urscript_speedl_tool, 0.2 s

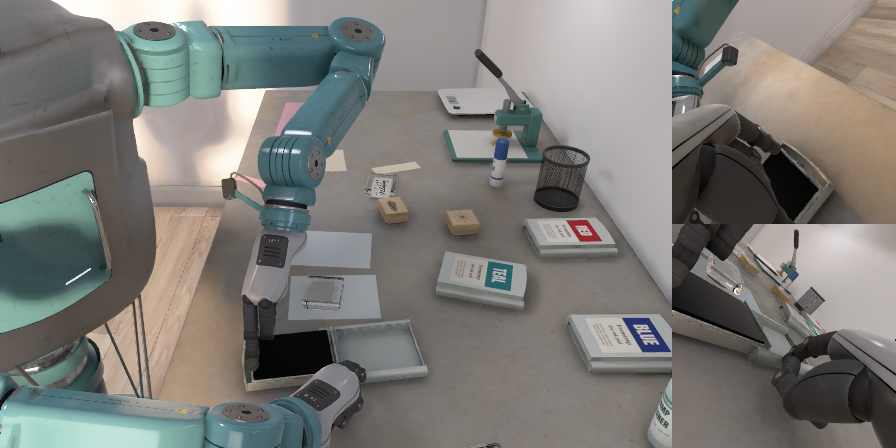R 6 577 461, 21 93 29, 55 -36 75, 0, tips 33 78 95, 28 109 121, 5 40 64. L -96 537 580, -7 100 3, 12 -2 99, 69, tips 15 10 124, 15 -104 124, 6 -44 75. Camera 575, 0 54 84, 100 0 0

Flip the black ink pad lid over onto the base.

speedl(in_tool([0.000, 0.000, 0.000, 0.00, 0.00, 0.00]), a=5) # right
rq_move(255) # right
set_thumb([0.000, 0.000, 0.000]) # right
set_index([0.000, 0.000, 0.000]) # right
set_middle([0.000, 0.000, 0.000]) # right
speedl(in_tool([0.012, 0.000, 0.069, 0.04, 0.03, -0.01]), a=5) # left
rq_move(71) # left
set_thumb([0.000, 0.000, 0.000]) # left
set_index([0.000, 0.000, 0.000]) # left
set_middle([0.000, 0.000, 0.000]) # left
